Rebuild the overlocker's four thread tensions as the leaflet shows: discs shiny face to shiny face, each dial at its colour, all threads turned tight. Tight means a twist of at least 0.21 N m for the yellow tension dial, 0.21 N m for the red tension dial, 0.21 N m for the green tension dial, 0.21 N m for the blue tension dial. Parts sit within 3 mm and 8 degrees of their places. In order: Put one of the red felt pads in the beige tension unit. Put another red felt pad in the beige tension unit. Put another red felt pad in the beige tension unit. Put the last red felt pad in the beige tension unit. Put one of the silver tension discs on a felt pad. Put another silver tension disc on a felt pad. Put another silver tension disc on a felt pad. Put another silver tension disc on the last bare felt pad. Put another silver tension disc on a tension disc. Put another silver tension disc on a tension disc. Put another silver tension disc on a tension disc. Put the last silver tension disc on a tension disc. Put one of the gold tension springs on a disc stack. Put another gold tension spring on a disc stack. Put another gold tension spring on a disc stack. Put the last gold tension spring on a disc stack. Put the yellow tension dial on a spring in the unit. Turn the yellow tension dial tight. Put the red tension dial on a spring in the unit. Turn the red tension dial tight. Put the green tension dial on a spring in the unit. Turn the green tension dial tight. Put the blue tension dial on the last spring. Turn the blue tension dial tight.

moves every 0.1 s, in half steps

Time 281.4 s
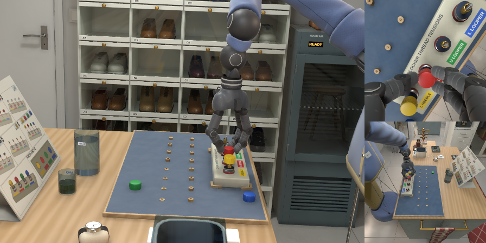C516 R540627622500600500594500534021t500477676i515519678m485523679e558487714

R500496494501594502500
R500496494501594502500e501508510
R498496494500594500500
R498496494501594502500e500508513
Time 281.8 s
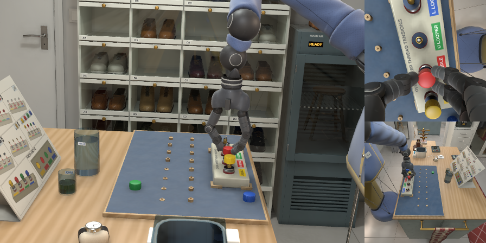C516 R541627623501600500594499465021t500477676i515519678m485523678e558489715

R498496494501594502500
R498496494501594502500e500508508
R498496494501594502500
R498496494501594502500e500508508
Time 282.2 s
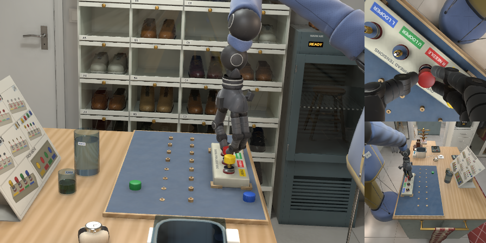C516 R541627623501600500549500413021t500477676i515519678m485522678e558490716

R498496494501594502500
R498496494501594502500e500506508
R497496497501594502500
R497496497501594502500e501508510
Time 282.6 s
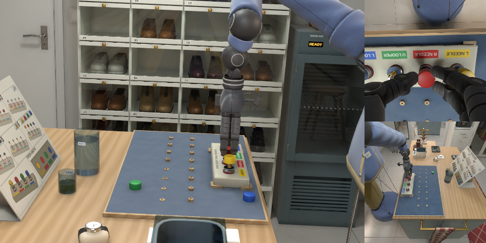C516 R541627622500600500481500402021t500477676i515519678m485522678e557491717

R497496497501596502500
R497496497501586502500e500506508
R497496497500552500500
R498496499
